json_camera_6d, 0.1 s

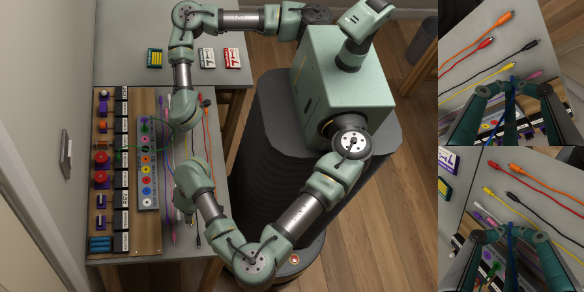R -131 -84 1492, -16 4 99, 3 100 -4, 1, tips 0 -12 147, 6 5 145, -5 4 145. L -94 194 1311, -12 52 85, 10 86 -51, 0, tips 0 12 147, 4 -4 145, -5 -5 146. Base. Camera 1297, 12 -52 -85
{"right": {"position": [-0.131, -0.084, 1.492], "rotation": [0.987, -0.021, 0.157, 0.027, 0.999, -0.035], "gripper": 0.001, "thumb": [0.000, -0.012, 0.147], "index": [0.006, 0.005, 0.145], "middle": [-0.005, 0.004, 0.145]}, "left": {"position": [-0.094, 0.194, 1.311], "rotation": [0.988, -0.021, 0.150, 0.095, 0.855, -0.509], "gripper": 0.000, "thumb": [0.000, 0.012, 0.147], "index": [0.004, -0.004, 0.145], "middle": [-0.005, -0.005, 0.146]}, "base": [0.000, 0.000, 0.000]}

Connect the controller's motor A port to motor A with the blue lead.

{"right": {"position": [-0.129, -0.080, 1.483], "rotation": [0.988, -0.024, 0.153, 0.060, 0.970, -0.234], "gripper": 0.000, "thumb": [0.000, 0.001, 0.141], "index": [-0.006, -0.003, 0.138], "middle": [0.006, -0.004, 0.138]}, "left": {"position": [-0.095, 0.193, 1.312], "rotation": [0.988, -0.021, 0.151, 0.096, 0.856, -0.509], "gripper": 0.000, "thumb": [0.000, -0.002, 0.139], "index": [-0.009, 0.005, 0.135], "middle": [0.009, 0.005, 0.136]}, "base": [0.000, 0.000, 0.000]}
